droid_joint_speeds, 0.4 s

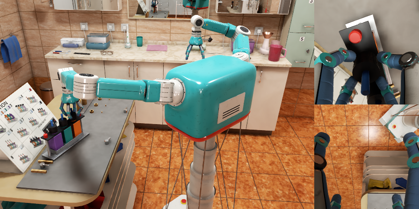R joints 86 76 -54 112 -69 105 149, 391 -299 319, 0 0 -100, 0 100 0, 126, tips 0 -73 123, 72 0 123, 0 72 123, -72 0 123. L joints 77 87 -84 86 -78 79 -118, 457 522 161, 0 1 -100, -65 -76 0, 45, tips 0 29 123, 30 0 123, 0 -30 123, -30 0 123. Torso joints 494. Base. Camera -766 980 868, 68 -57 -47, -64 -77 0

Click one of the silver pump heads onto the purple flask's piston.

[0.00, 0.00, 0.00, 0.00, 0.00, 0.00, 0.00, 0.00, 0.000, 0.000, 0.000, 0.000, 0.000, 0.000, 0.000, 0.000, 0.000, 0.000, 0.000, 0.000, 0.19, 0.11, 0.11, -0.07, 0.06, 0.32, 0.17, 0.68, 0.000, -0.005, 0.000, -0.010, 0.000, 0.000, 0.000, 0.010, 0.000, 0.012, 0.000, 0.000, 0.000, 0.000, 0.000, 0.000]
